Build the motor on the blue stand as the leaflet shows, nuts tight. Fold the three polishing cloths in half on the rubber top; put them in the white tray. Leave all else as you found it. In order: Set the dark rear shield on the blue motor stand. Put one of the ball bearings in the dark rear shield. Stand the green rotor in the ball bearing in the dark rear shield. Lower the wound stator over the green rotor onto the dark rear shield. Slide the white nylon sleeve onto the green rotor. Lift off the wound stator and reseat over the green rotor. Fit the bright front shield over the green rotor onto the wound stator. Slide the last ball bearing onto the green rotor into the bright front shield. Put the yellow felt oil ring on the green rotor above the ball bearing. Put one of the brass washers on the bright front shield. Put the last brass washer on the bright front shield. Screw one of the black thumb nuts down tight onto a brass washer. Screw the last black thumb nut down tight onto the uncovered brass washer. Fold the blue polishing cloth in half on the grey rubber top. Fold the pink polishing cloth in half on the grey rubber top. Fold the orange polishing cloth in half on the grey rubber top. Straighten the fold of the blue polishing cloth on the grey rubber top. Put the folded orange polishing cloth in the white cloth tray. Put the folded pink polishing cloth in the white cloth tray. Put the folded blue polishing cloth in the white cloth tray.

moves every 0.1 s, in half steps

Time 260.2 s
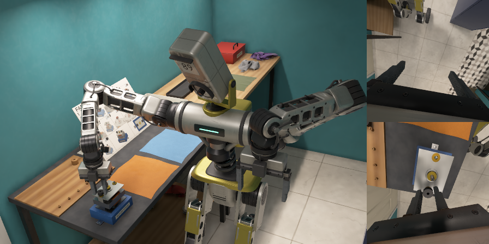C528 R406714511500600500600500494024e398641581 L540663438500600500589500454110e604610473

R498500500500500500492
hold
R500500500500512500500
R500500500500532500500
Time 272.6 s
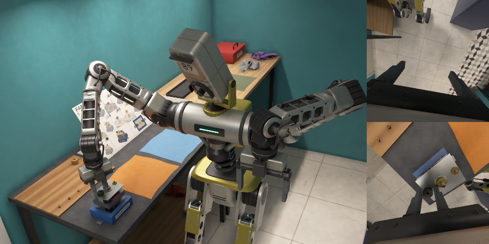C528 R405714511500600500577500564030e407617570 L540663438500600500589500454110e604610473

R500500500500408500500
R500500500500400500500
R500500500500398500500
R498502500500398500500
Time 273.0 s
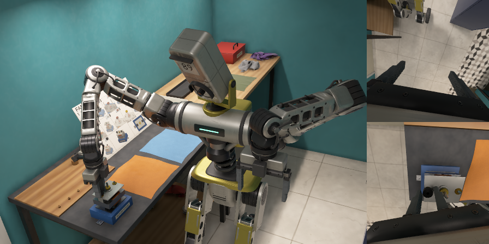C528 R406715511500600500512500599030e404623574 L540663438500600500589500454110e604610473

R498500500500400500500
R500500500500400500500
R502500500500398500500
R500500500500398500500
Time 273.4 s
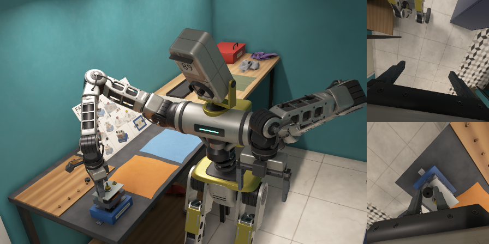C528 R405715511500600500440500580030e402628576 L540663438500600500589500454110e604610473

R500500500500398500500
R500500500500398500500
R500500500500398500500
R500500500500398500500
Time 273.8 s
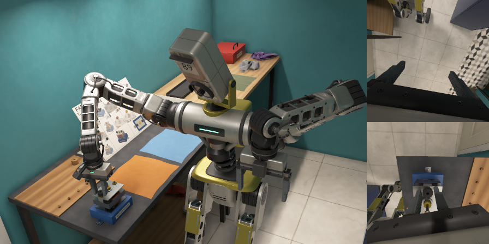C528 R405714511500600500401500516030e400631577 L540663438500600500589500454110e604610473

R500500500500398500500
R500500500500398500500e493520509
R500500500500398500500
R500502500500398500500
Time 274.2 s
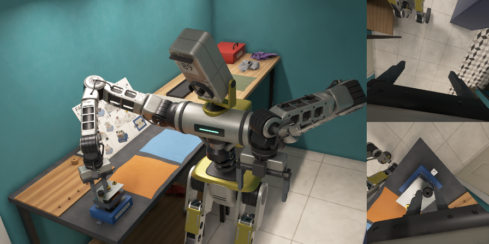C528 R405715511500600500418500443030e399635579 L540662438500600500589500454110e604610473

R500500500500398500500
R500500500500400500500
R500500500500400500500
R500500500500398500500
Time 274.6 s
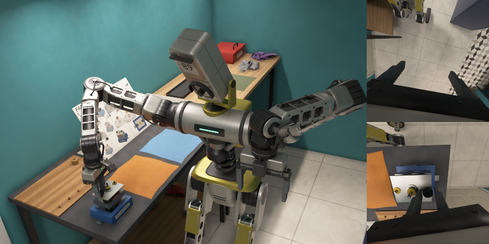C528 R405715511500600500480500402030e399637580 L540663438500600500589500454110e604610473

R500500500500398500500
R500500500500398500500e498512502
R500500500500398500500
R500500500500398500500
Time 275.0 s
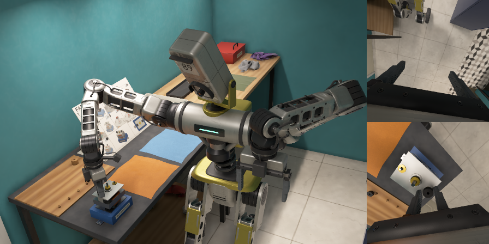C528 R405715511500600499554500416030e398639580 L540663438500600500589500454110e604610473

R500500500502398500500
R500500500502398500500
R500500500500402500500
R500500500500420500500e498510504
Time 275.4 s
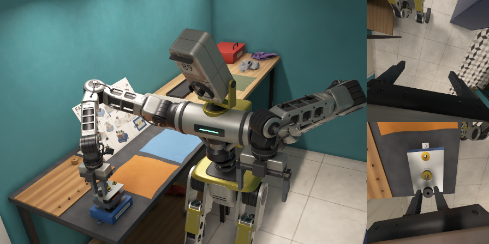C528 R405715511500600500597500474030e398640580 L540663438500600500589500454110e604610473

R500500500500442500500
R500500500500470500500
R500500500500490500500
hold
